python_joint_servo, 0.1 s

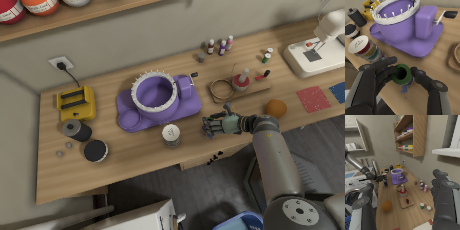R joints 23 34 5 120 -70 14 152, 517 -97 463, 30 95 -7, 95 -30 -1, 126, tips 0 -75 145, 23 74 147, 0 74 147, -23 74 147. L joints 19 88 -65 121 -6 -66 -164, 434 547 126, 53 56 -64, 52 -81 -28, 31, tips 0 26 145, 23 -20 145, 0 -22 146, -23 -28 147. Torso joints 792. Camera 207 730 834, 39 -4 -92, -27 -96 -7
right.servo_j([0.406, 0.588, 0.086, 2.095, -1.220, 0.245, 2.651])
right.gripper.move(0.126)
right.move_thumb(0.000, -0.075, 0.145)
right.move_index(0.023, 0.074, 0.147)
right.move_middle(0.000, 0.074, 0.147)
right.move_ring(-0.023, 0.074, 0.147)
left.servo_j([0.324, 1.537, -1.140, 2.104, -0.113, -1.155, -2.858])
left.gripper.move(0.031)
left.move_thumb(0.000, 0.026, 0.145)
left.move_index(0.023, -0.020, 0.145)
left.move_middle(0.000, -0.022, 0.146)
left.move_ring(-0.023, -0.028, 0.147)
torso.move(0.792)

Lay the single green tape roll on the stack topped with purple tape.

right.servo_j([0.408, 0.588, 0.085, 2.095, -1.220, 0.244, 2.651])
left.servo_j([0.323, 1.530, -1.142, 2.096, -0.102, -1.151, -2.866])
left.move_thumb(0.000, 0.027, 0.145)
left.move_middle(0.000, -0.023, 0.146)
left.move_ring(-0.023, -0.029, 0.147)
